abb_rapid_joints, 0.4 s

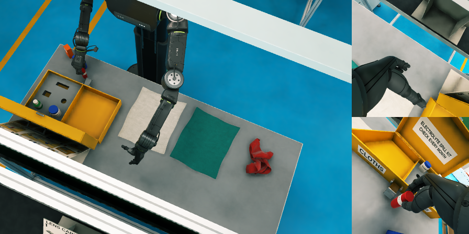R joints -33 30 -7 123 6 -49 24, 317 -247 103, 0 1 -100, 100 5 0, 21, tips 13 21 105, 20 55 105, 5 55 105, -8 35 48, -18 34 43. L joints 71 24 -74 29 91 -61 72, 694 233 245, 4 -78 -63, -42 -59 69, 81, tips 13 10 103, 18 -89 104, 3 -90 105, -11 -90 102, -24 -88 86. Torso joints 916. Base. Camera 1056 537 1894, -36 -9 -93, -39 92 6
T_ROB_R: MoveAbsJ [-33.3,29.6,-6.8,123.3,6.1,-49.5,24.3], vmax, fine, tool0;
T_ROB_R: g_MoveTo 21.3;
T_ROB_R: Set_thumb [13.0,21.0,104.6];
T_ROB_R: Set_index [20.2,55.2,105.5];
T_ROB_R: Set_middle [5.3,54.6,105.2];
T_ROB_R: Set_ring [-8.0,34.7,48.0];
T_ROB_R: Set_little [-18.0,33.9,43.4];
T_ROB_L: MoveAbsJ [70.7,24.1,-74.3,29.4,90.9,-61.0,72.2], vmax, fine, tool0;
T_ROB_L: g_MoveTo 80.6;
T_ROB_L: Set_thumb [12.7,10.4,103.3];
T_ROB_L: Set_index [17.7,-89.0,104.3];
T_ROB_L: Set_middle [3.3,-89.5,105.2];
T_ROB_L: Set_ring [-10.5,-90.1,102.1];
T_ROB_L: Set_little [-23.6,-87.9,85.7];
Set_torso [915.8];
Set_base [0.0,0.0,0.0];

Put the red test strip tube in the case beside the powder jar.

T_ROB_R: MoveAbsJ [-24.7,29.6,-4.6,128.9,8.9,-64.6,27.1], vmax, fine, tool0;
T_ROB_R: g_MoveTo 6.7;
T_ROB_R: Set_thumb [13.7,36.4,100.8];
T_ROB_R: Set_index [19.3,46.5,102.6];
T_ROB_R: Set_middle [5.1,47.2,102.4];
T_ROB_R: Set_ring [-9.0,35.8,47.0];
T_ROB_R: Set_little [-18.0,34.9,42.4];
T_ROB_L: MoveAbsJ [70.7,23.8,-74.2,29.0,90.9,-61.1,71.9], vmax, fine, tool0;
Set_base [-0.1,0.0,0.0];
